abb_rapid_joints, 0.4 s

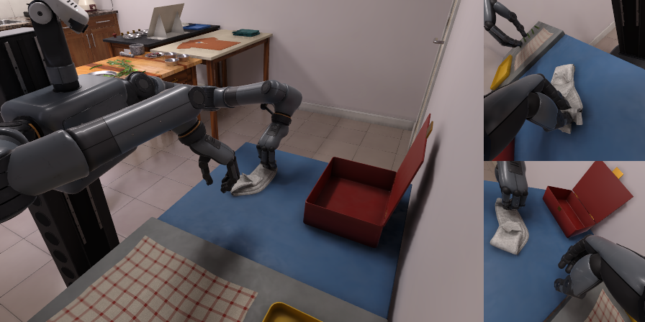R joints 92 61 -70 112 -99 74 -125, 474 -6 136, -10 -4 -99, 94 33 -11, 21, tips 17 28 123, 25 65 125, 6 65 124, -14 65 121. L joints 35 62 -18 100 104 -97 -65, 522 269 36, 2 4 -100, 22 97 5, 0, tips 16 -36 124, 24 -51 125, 6 -51 125, -13 -48 121. Torso joints 486. Base. Camera 768 -577 589, -31 79 -53, 93 36 -2
T_ROB_R: MoveAbsJ [92.4,60.8,-70.1,112.1,-99.1,74.1,-125.2], vmax, fine, tool0;
T_ROB_R: g_MoveTo 20.8;
T_ROB_R: Set_thumb [17.2,27.9,123.1];
T_ROB_R: Set_index [25.1,64.9,124.8];
T_ROB_R: Set_middle [5.6,65.4,124.3];
T_ROB_R: Set_ring [-14.2,65.3,120.7];
T_ROB_L: MoveAbsJ [35.0,61.6,-18.2,100.4,104.4,-97.0,-65.4], vmax, fine, tool0;
T_ROB_L: g_MoveTo 0.0;
T_ROB_L: Set_thumb [15.7,-35.9,124.1];
T_ROB_L: Set_index [23.8,-51.4,125.2];
T_ROB_L: Set_middle [5.6,-51.3,124.8];
T_ROB_L: Set_ring [-12.6,-47.9,121.1];
Set_torso [485.7];
Set_base [0.0,0.0,0.0];

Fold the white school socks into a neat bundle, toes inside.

T_ROB_R: g_MoveTo 21.1;
T_ROB_R: Set_thumb [16.8,27.7,122.9];
T_ROB_R: Set_index [25.4,65.5,124.9];
T_ROB_R: Set_ring [-14.3,64.9,120.6];
T_ROB_L: MoveAbsJ [38.8,61.7,-20.2,103.9,103.4,-100.5,-63.6], vmax, fine, tool0;
T_ROB_L: Set_thumb [20.1,-67.1,110.4];
T_ROB_L: Set_index [22.8,-33.3,117.2];
T_ROB_L: Set_middle [5.6,-42.1,120.2];
T_ROB_L: Set_ring [-12.3,-47.9,121.1];
